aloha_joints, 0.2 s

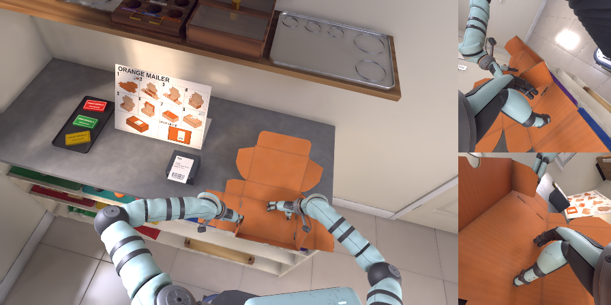R joints 56 34 -58 80 98 -61 -18, 502 -38 874, 1 2 -100, 22 98 2, 75, tips 13 -4 105, 18 83 106, 3 84 105. L joints 56 67 -72 118 82 -46 -13, 418 161 912, 27 10 -96, -10 99 8, 45, tips 13 -11 104, 18 -68 105, 3 -68 105. Torso joints 304. Base. Camera 33 168 1967, 54 5 -84, 22 -97 9
[0.985, 1.173, -1.253, 2.056, 1.430, -0.804, -0.235, 0.56, 0.013, -0.011, 0.104, 0.018, -0.068, 0.105, 0.003, -0.068, 0.105, 0.973, 0.589, -1.015, 1.388, 1.706, -1.067, -0.309, 0.93, 0.013, -0.004, 0.105, 0.018, 0.083, 0.106, 0.003, 0.084, 0.105, 0.304, 0.000, 0.000, 0.000]

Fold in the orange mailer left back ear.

[0.887, 1.292, -1.229, 2.101, 1.364, -0.680, -0.325, 0.56, 0.013, -0.011, 0.104, 0.018, -0.068, 0.105, 0.004, -0.068, 0.105, 0.974, 0.578, -1.022, 1.368, 1.706, -1.072, -0.313, 0.98, 0.014, -0.005, 0.105, 0.018, 0.083, 0.106, 0.003, 0.089, 0.106, 0.304, 0.000, 0.000, 0.000]
